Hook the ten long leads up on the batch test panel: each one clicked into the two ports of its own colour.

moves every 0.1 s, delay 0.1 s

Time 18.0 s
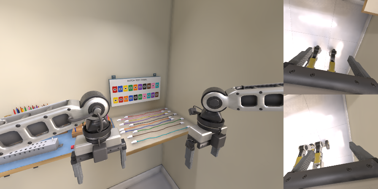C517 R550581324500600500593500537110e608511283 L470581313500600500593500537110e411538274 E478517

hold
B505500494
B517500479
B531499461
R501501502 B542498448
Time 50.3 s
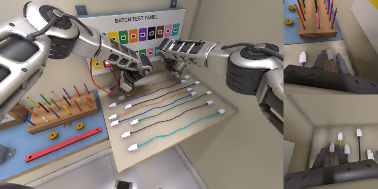C546 R552591382549579538561500421032e556531298 L460596346426567496495500600034e452519314 E509546

R497505499 L501503500500501500500
R498504499
R499503499 L500501500
hold
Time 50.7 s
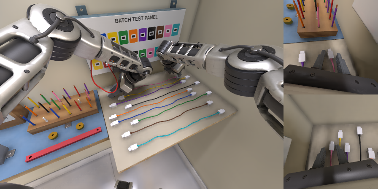C546 R551593381549579538561500421032e555532298 L461597346425567497496500600034e453520314 E509546

hold
L500501500500500499466
hold
hold
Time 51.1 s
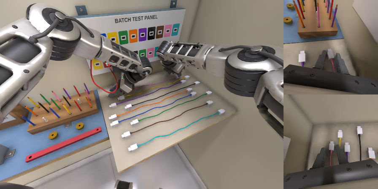C546 R551593381549579538561500421032e555533298 L461597346426567497496500600016e452520314 E509546

L500501500
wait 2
R500506501500498500500
R499512501
R499512500
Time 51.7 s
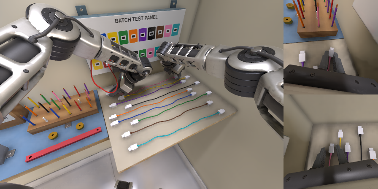C546 R551594381548579539562500422032e556533298 L461597346426567497496500600015e452520314 E509546

R499507500500499500500
hold
hold
hold
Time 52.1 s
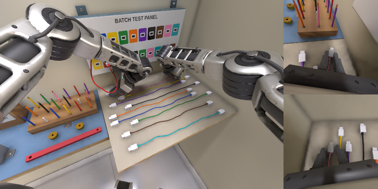C546 R550597381548579539563500422032e556535298 L461597346426567497496500600015e452520314 E509546

R500500500500500500468
hold
hold
hold
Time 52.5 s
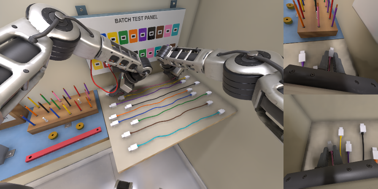C546 R550597381548579539563500422015e556535298 L461597346426567497496500600015e452520314 E509546

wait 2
R501495499 L501495497
R502488496 L503489494
R504481489500499500500 L506481487500501500500
R507479483500497500500e532473496 L510478480500502501500
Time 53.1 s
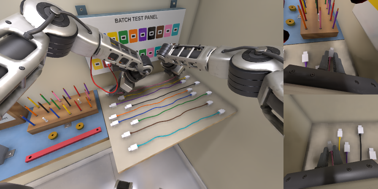C546 R551594380548579539563500423015e558533297 L462594344426567497496500600015e452518314 E509546

R510481475500493500500e542468491 L515480472500505501500
R513485466499490500500 L518484465500507500500
R515488460499489500500 L520487459500509500500
R516490457499488500500 L522489456499510500500
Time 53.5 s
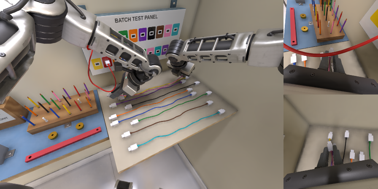C546 R555586368543579545572500430015e575520294 L468586332426567504505499600015e452510312 E509546

R515491457499486500500 L524491456499510500500e518487493
R514491460499486500500 L525491457500510500500e524487491
R511486467499487500500 L528490460500511500500e526490491
R507481474499488499500 L530488467500512500500
